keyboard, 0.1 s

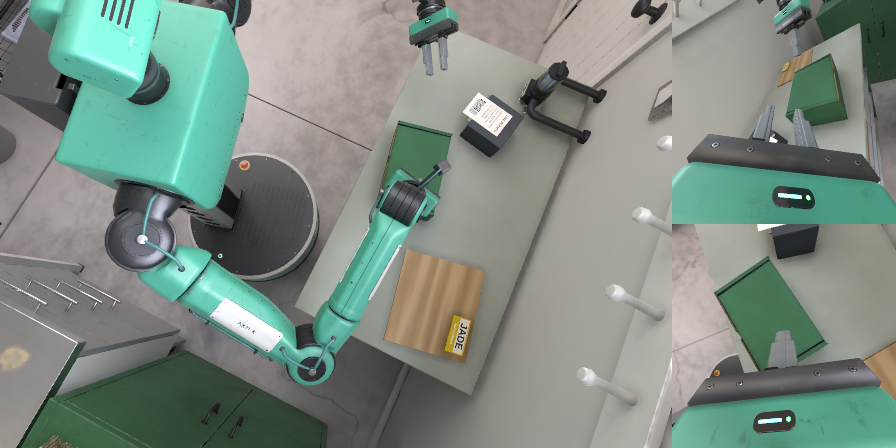R 204 886 267, 35 83 44, 78 0 -63, 0. L 252 857 559, 10 22 -97, -70 71 8, 29. Base. Camera 1046, 0 98 19, 100 0 0

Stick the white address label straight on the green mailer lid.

R> d5 r1 s7 L> d6 f5 w3 k1 q1 j6
